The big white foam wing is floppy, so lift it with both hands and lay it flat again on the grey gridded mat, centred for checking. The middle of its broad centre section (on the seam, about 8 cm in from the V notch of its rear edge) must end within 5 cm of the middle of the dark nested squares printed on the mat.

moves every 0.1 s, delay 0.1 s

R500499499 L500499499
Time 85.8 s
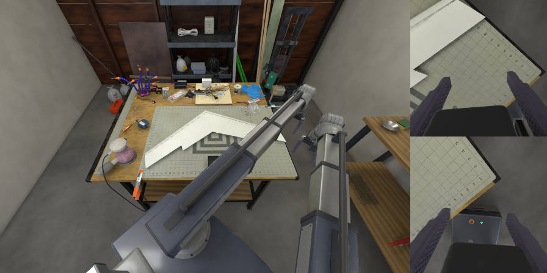C551 R623677360500600500572500430080e611614337 L618677407500600500572500430080e600614389

R499499501501500500500 L496499502501500500500
R497499504503500501500 L491499507502499501500
R494498511506501502500 L480498517505498502500
R492498518509501503500 L468498528509497504500
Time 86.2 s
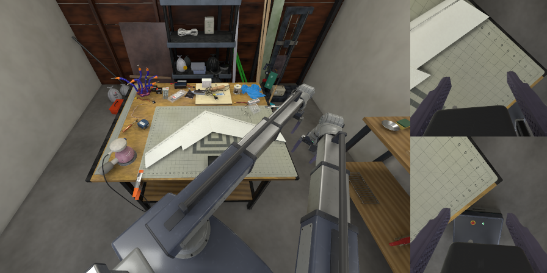C551 R622677362499600504571504430080e611614337 L614677410499600503572503431080e598614390

R489496525512502504500 L455496537512497506500
R487494529514502506500 L445494543514496507500
R486491531516503507500 L439491545515496508500
R487489532517504507500 L436489545515496509500
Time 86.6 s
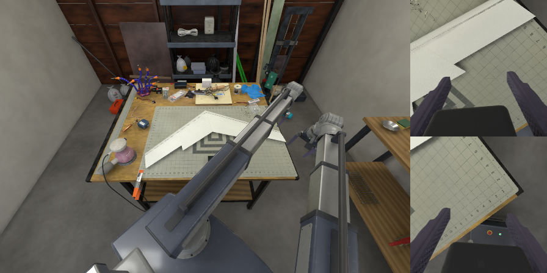C551 R618676372493598519569519430080e611614337 L597676424491598518575518436080e589614393

R487487531517505506500 L435487542515497510500
R488485531517505506500 L435485539515497510500
R489482530517505507500 L435482536515497511500
R490480529517505508500 L433480533514497512500
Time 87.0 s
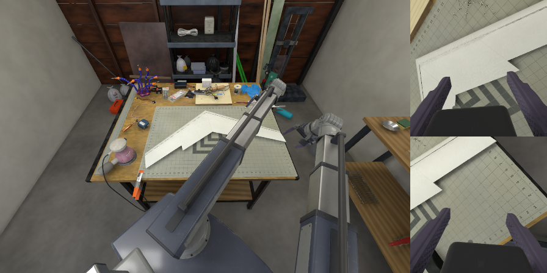C551 R613671385487590541562540432080e610614336 L572671441478591536573540445080e573614397

R492479527516506508500 L434478530513498512500
R493477526516507507500 L434477527513498512500
R494476525516507507500 L435475524513498512500
R495475524515507508500 L436473521512498513500
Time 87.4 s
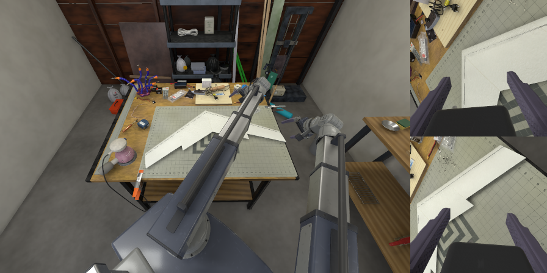C551 R610662397482576563550562439080e610614335 L542662455461576552566562458080e555614400

R498473522515507508500 L437472518511499514500
R500472521515508509500 L437471516511499514500
R501471519515509509500 L438469513510499514500
R502471518514509509500 L439468510510499515500
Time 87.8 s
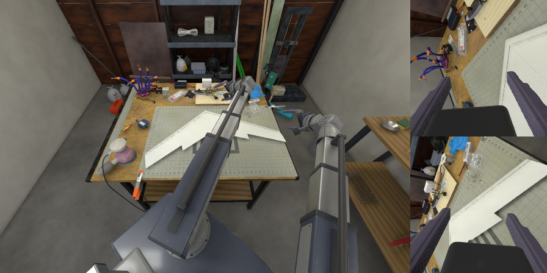C551 R609653405482562577537576447080e609614334 L520653461449562560555577468080e544614400

R504471516514509509500 L441468507509499515500
R506471514514510509500 L443467504508499516500
R508470512513510509500 L445466502508500516500
R510471511513510509500 L447466500507500516500
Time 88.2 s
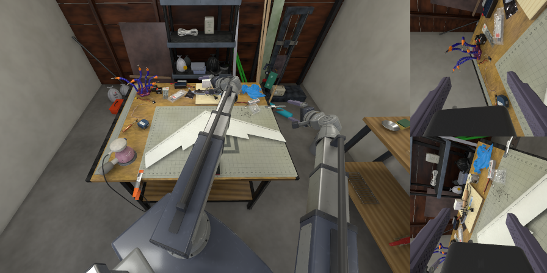C551 R611642412486545588521589459080e609614334 L497641464437543565538590477080e530614399

R511473508512509509500 L452468498506500515500
R511476506510509508500 L460472497505500514500
R509482503508507507500 L471478496503500511500
R506487502505505505500 L481484496502499507500
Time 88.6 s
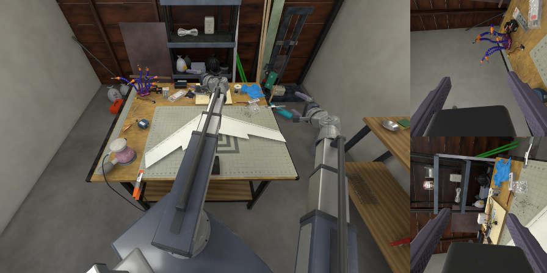C551 R615633415493530595505595471080e608614333 L478630464431525568520597484080e517614397

L490490498502499504500
R501496500501501501500
hold
hold
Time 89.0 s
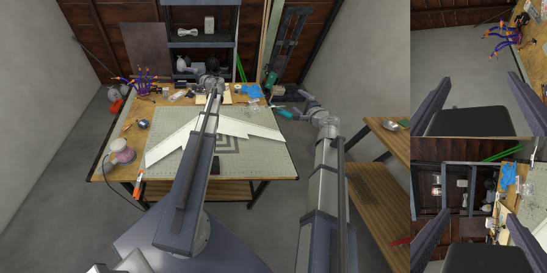C551 R616631416495526596501597474080e608614333 L475627463429521568515598486080e514614396

hold
L500499498
hold
R501498498 L500498497
hold
R501498498500500500500
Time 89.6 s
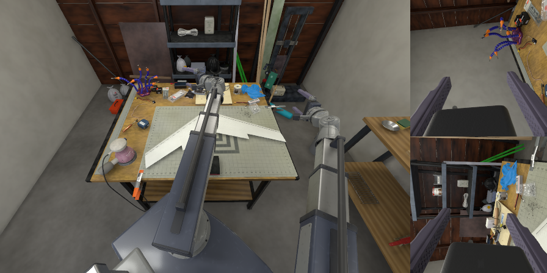C551 R616630416495526596501597474080e608614333 L475627463429521568515598486080e513614396

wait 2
R500499499 L500499499
R500501499 L500501499
R500505499e500506500 L500505499e499506499
R500510499e500511500 L500510499e500511499
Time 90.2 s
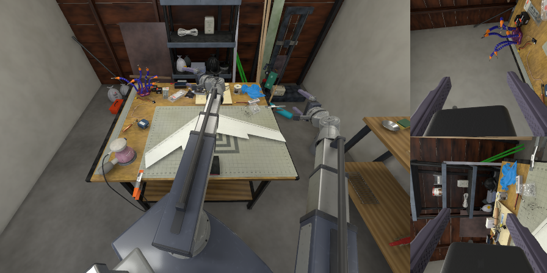C551 R616630415495526596501597474080e608614332 L474627463429521568515598486080e513614396

R500514499e500516500 L500514499e500516499
R500518499e500519500 L501518499e500519499
R501522499e500522500 L501522499e500522499
R501527499e500524500 L501526498e499524499
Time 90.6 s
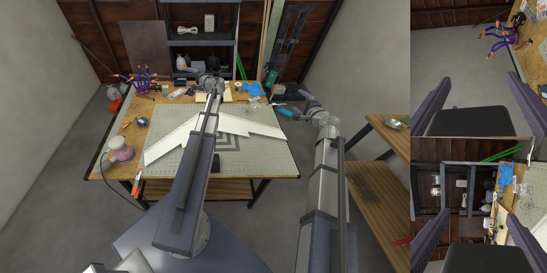C551 R616631415495526596501597474080e608614333 L475627463429521568515598486080e514614396

R501529499e500524501 L500528499e499524500
R500528499e500524501 L500529499e499524500
R500526498e499524500 L500526499e499524500
R500526499e500524500 L500526499e499524499
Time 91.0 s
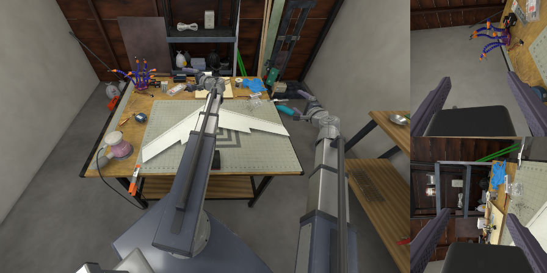C551 R616631415495527596501596473080e608614333 L474628463430522568516598485080e513614396

R500525499e500524500 L500525499e500524499
R500525499e500524500 L501525499e500524499
R500526499e500524500 L501526499e500524499
R501526499e500524500 L501526499e499524499
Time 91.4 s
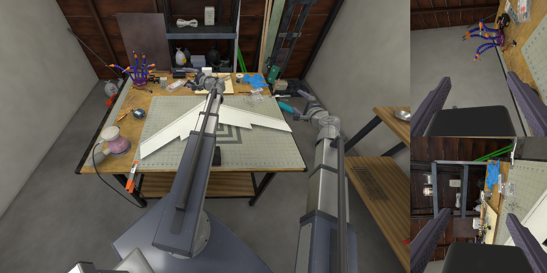C551 R616631415495527596501596473080e608613333 L475628463430522568516598485080e513613396

R500524499e500524500 L500524499e499524499
R500524499e500524500 L500524499e499524499
R500525499e500524500 L500525498e499524499
R501525499e500524500 L500525499e499524499
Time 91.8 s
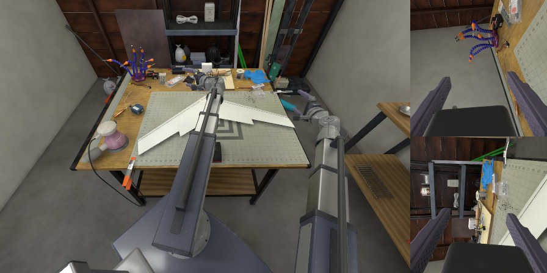C551 R616631415495527596501596473080e608613333 L475628463430522568516598485080e513613396

R501525499e500524500 L500525499e499524500
R500525499502500500500e500524500 L500525499e500524500
R500527499e500524500 L501526499e500524500
R500526499e500524500 L501526499e500524500
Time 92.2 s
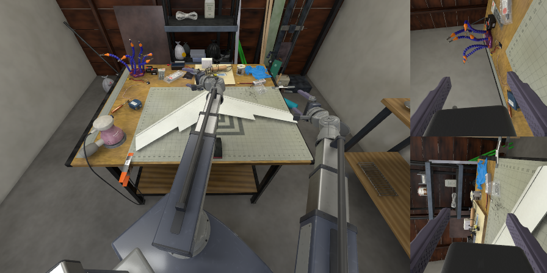C551 R616631415495527596501596473080e608614333 L474628463430522568516598485080e513614396

R500526499e500524500 L501526499e500524500
R500526499e500524500 L500526499e499524499
R500525499e500524500 L500525499e499524500
R500526499e500524500 L500525499e499524500
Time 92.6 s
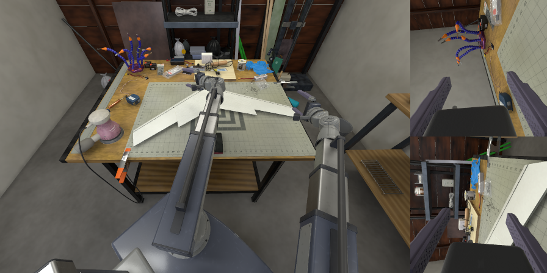C551 R616631415495527596501596473080e608614333 L475628463430522568516597485080e513614396

R501525499e500524500 L500525499e499524499
R501525499e500524500 L500524499e500524500
R501524499e500524500 L500524499e500524500
R500522499e500524500 L501522499e500524499
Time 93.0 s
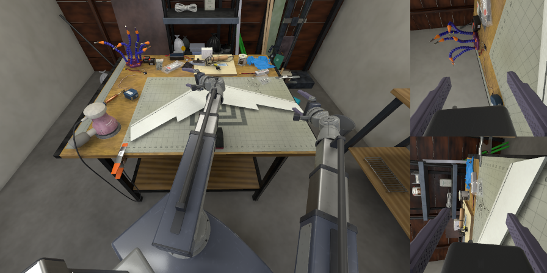C551 R616631415495527596501596473080e608613333 L474628463430522568516598485080e513613396

R500518499e500523499 L501518499e500523499
R500514499e500517499 L500513499e500517499
R500508499e500510500 L500508499e499510499
R500503499
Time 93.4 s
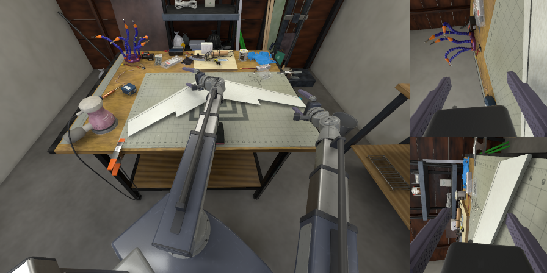C551 R616630415495526597501597474080e608614332 L474627463429520568515598486080e513614396

hold
hold
L500499500
L498501501499500500500
L496502501499500499500
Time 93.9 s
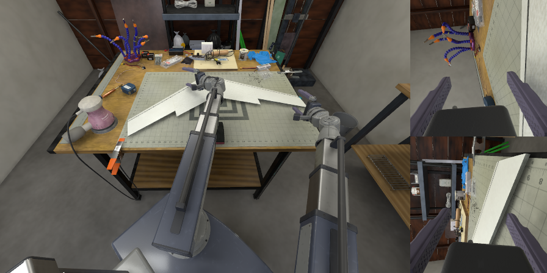C551 R616630415495526597501597474080e608614332 L474628463429521568515598485080e513614396

L495502501499500499500
L496502501499500499500
L496503502499500499500
L497504502498500498500
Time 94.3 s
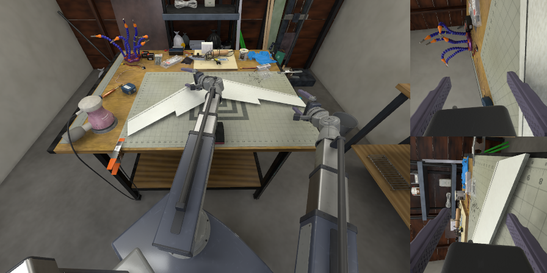C551 R616630415495526597501597474080e608614332 L472629464430523567517597484080e512614397

L497505501498500498500
L498505500498500498500
L499505500498500498500
L500505500498500498500
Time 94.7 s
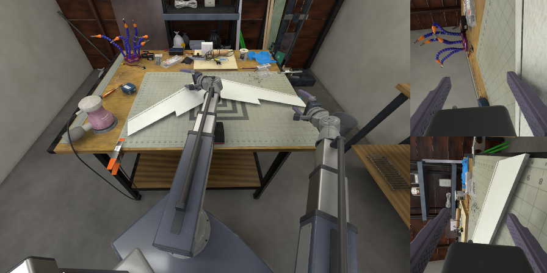C551 R616630415495526597501597474080e608614332 L472631464430527567519596481080e511614398

L499506500498500498500
L499506500498500497500
L501497499501500501500
hold
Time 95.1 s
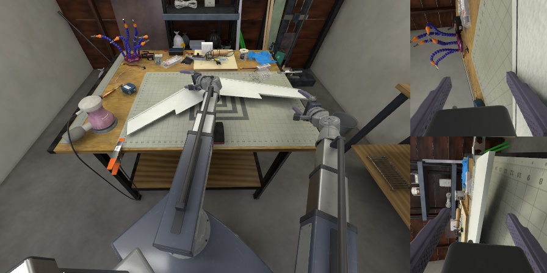C551 R616630415495526597501597474080e608614333 L471633465431529566521596480080e510614399

hold
L500499499500500500500
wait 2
L500500500
L499501500499500499500
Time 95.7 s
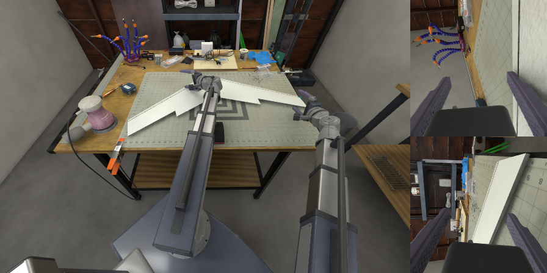C551 R616630415495526597501597474080e608614332 L472632465431528566520596480080e510614398

L499502501
L498502501499500499500
hold
hold
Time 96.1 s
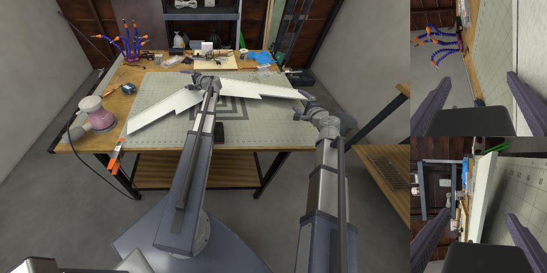C551 R616630415495526597501597474080e608614333 L471633465431530566521595479079e510614399

hold
R497505506497500500500
R495511512494500500500
R494513517494499499500
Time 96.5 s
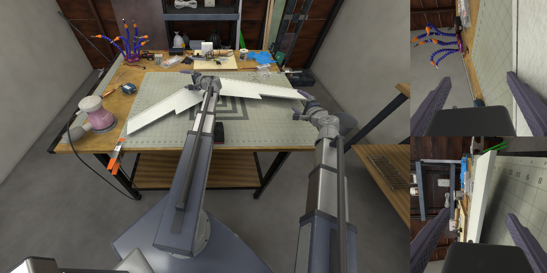C551 R615632418495529596501596471080e607614335 L471633465431530566521595479079e510614399

R495511519494499499500
R496507522
R497504525498500500500
R498501526
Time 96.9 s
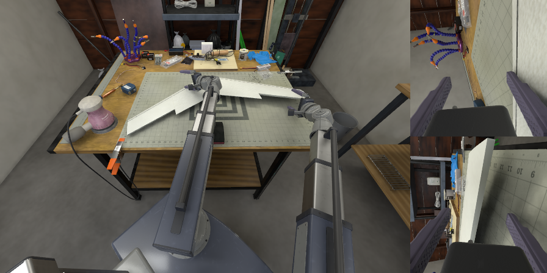C551 R613636426495534594502594466080e607614345 L471633465431530566521595479079e510614399

R499500527
R499500527
R499500526
R499500517500500500500
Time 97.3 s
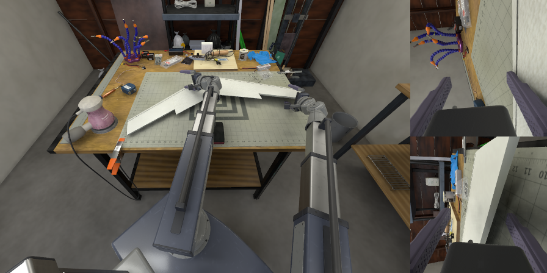C551 R613636436495535594502594465080e607614353 L471633465431530566521595479079e510614399

hold
R500499500
hold
hold
hold
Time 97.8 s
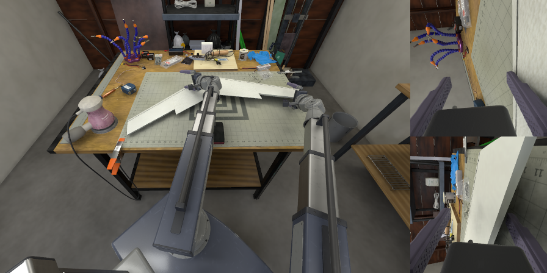C551 R613636439495535594502594465080e607614357 L471633465431530566521595479079e510614399

hold
R500500500
hold
hold
R500499500
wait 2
R500499500500500500460 L502486498504500505500
R500499500500500500460 L504472496509500509500
R500498499500500500460 L506464492511500512500
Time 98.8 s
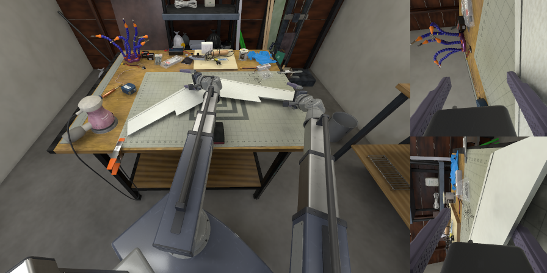C551 R613636439495535594502594465080e607614357 L472629464430523567516597484080e511614397

R500496498501500499500 L507464488511499512500
R500493498503499498460 L511471480508497510500
R500490497505499497460 L514479470506495507500
R501487496506499497460 L517488460503494504500
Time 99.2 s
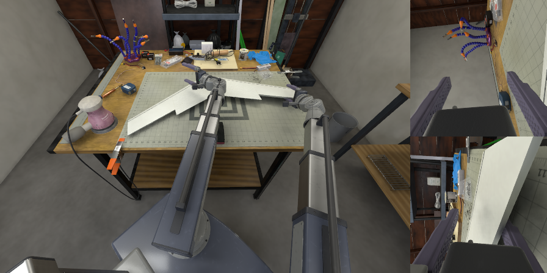C551 R613635439495533594504594467052e607614356 L475619459426507567504600495080e514614393

R501486495506499496460 L519494453501492502500
R501485495507499496461 L520497450500491501500
R500485496507499496500 L520498449500491501500
R500487497506499497500 L519499449500491500500
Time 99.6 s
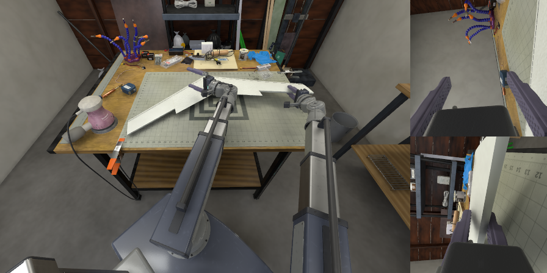C551 R613629437495524597510597477016e606614353 L483617438419504558502600496080e526614378

R500491497504499497500 L519499450499491500500
R500495498 L519501452499491500500
R500497498 L517504456498492499500
L511512468497494495500
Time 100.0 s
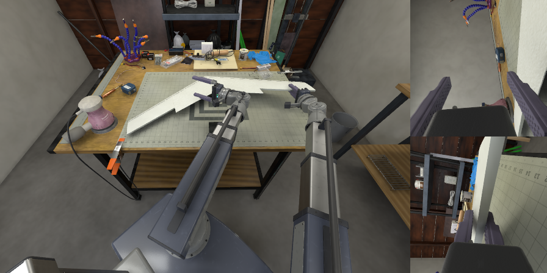C551 R613627437495520598513597481015e606614352 L490617421413504550502600496080e532614369

L504521480495496491500
L498529492493498488500
L494533499492499486500
L491531504493499487500
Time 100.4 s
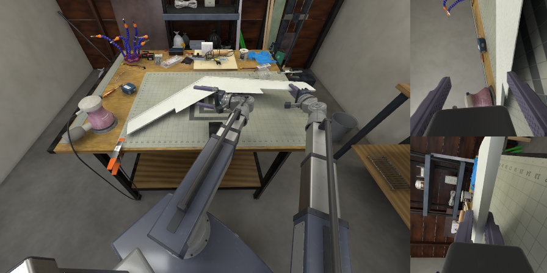C551 R613627436495520598513597481015e606614352 L491626414412518545515598488080e535614364

L488525506495500489500
L484516508497500493500
L481508509498500496500
L479503510
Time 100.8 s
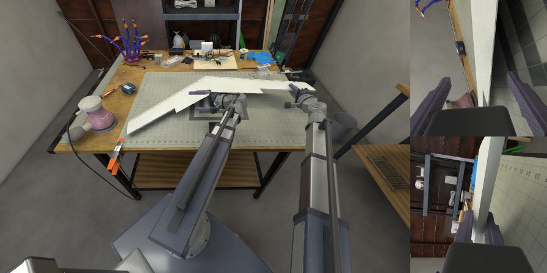C551 R613627436495520598513597481015e607614352 L485635418416533542528594482080e527614368

L478500510
L478499510
L479498510
L486498506
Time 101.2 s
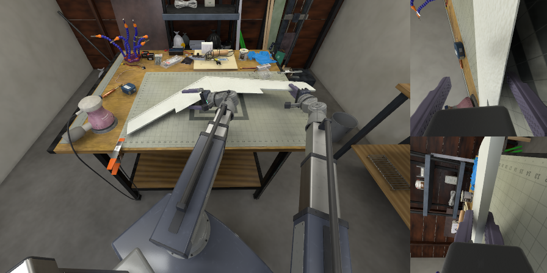C551 R613627436495520598513597481015e607614352 L477635422416534542529594482080e522614371

hold
hold
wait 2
L500499500
hold
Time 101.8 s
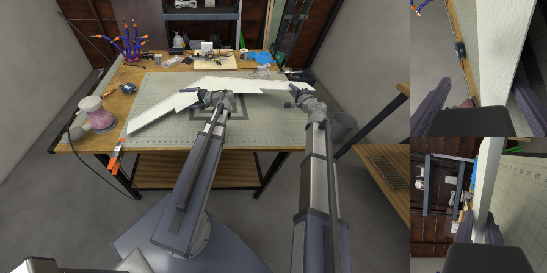C551 R613627436495520598513597481015e607614352 L474635423416534542528594482080e519614372

L501498500
L501498500
hold
hold
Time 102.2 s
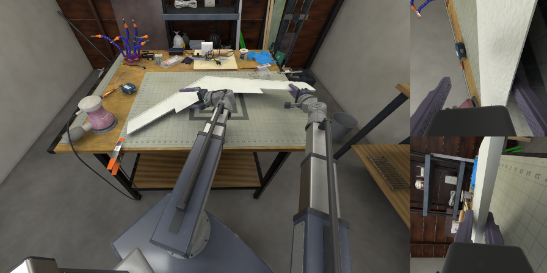C551 R613627436495520598513597481015e607614352 L475635423416533542528594482080e519614373

hold
L500499499500500500460
L500499499500500500460
L500499499500500500460
hold
L500498499500500500460
L500498499501500500460
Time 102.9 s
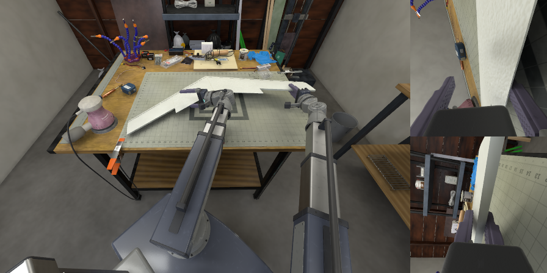C551 R613627436495520598513597481015e607614352 L474635423416534542528594482060e519614373

L500498499501500500460
L500499500500500500460
L500499500500500500460
hold
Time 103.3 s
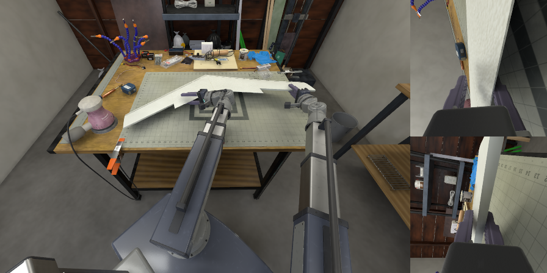C551 R613627436495520598513597480015e606614352 L474635423416533543528594482024e519614373

hold
hold
hold
hold
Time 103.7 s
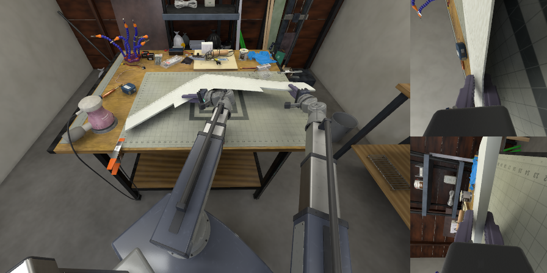C551 R613627436495521598512597480015e606614352 L474635423416533543528594482011e519614373

R500496500501500500500 L500499499
R500495500502500500500 L501498500500501500500
R500491501504500501500 L501496501500502502500
R501487502506501503500 L501493503501503503500
